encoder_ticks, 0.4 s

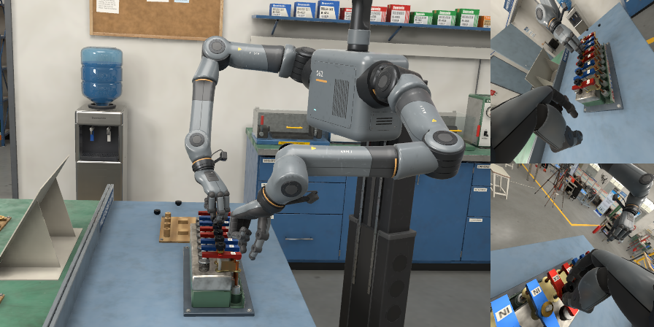R joints 91 47 -132 98 4 19 64, 466 -35 181, 0 0 -100, -8 100 0, 20, tips 17 29 124, 25 65 125, 6 64 125, -13 40 66. L joints 15 65 -24 103 90 -58 -60, 539 300 217, 17 4 -98, -25 97 0, 13, tips 16 -26 123, 25 -67 125, 6 -43 74, -13 -40 67. Torso joints 891. Base. Camera 1129 1417 719, -44 -87 -23, -89 45 5
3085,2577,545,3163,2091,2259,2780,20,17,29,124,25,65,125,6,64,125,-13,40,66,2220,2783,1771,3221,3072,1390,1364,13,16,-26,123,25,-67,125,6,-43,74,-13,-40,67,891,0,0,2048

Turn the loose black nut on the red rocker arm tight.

3027,2647,607,3277,2143,2019,2868,3,18,39,121,25,61,124,6,60,123,-13,40,63,2220,2783,1772,3222,3072,1390,1364,13,16,-26,123,25,-67,125,6,-43,74,-13,-40,66,891,0,0,2048
